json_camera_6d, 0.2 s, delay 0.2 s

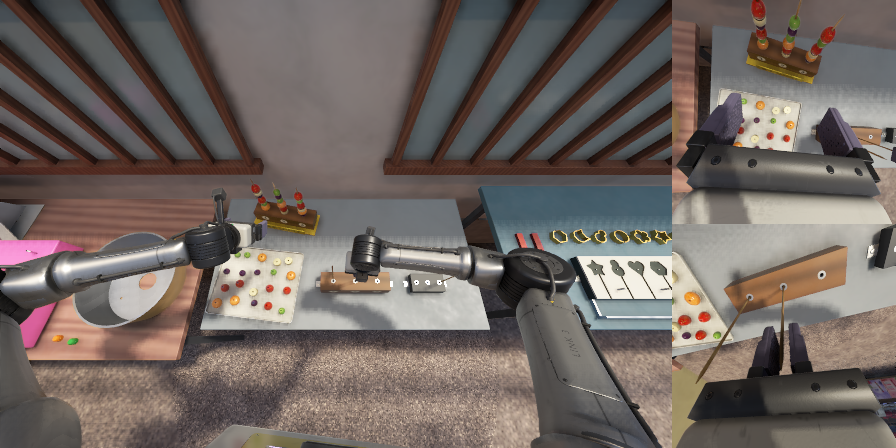R 74 146 707, 0 43 90, 99 9 -5, 15. L -255 7 635, 5 -23 97, 100 8 -4, 94. Base. Head 6 64. Camera 940, 0 -43 -90
{"right": {"position": [0.074, 0.146, 0.707], "rotation": [0.104, -0.897, 0.430, 0.995, 0.094, -0.045], "gripper": 0.015}, "left": {"position": [-0.255, 0.007, 0.635], "rotation": [0.066, -0.971, -0.229, 0.996, 0.077, -0.037], "gripper": 0.094}, "base": [0.000, 0.000, 0.000], "head": [0.101, 1.122]}

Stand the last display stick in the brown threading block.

{"right": {"position": [0.075, 0.131, 0.675], "rotation": [0.104, -0.897, 0.430, 0.995, 0.094, -0.045], "gripper": 0.024}, "left": {"position": [-0.254, 0.007, 0.635], "rotation": [0.066, -0.971, -0.229, 0.996, 0.077, -0.037], "gripper": 0.094}, "base": [0.000, 0.000, 0.000], "head": [0.102, 1.122]}
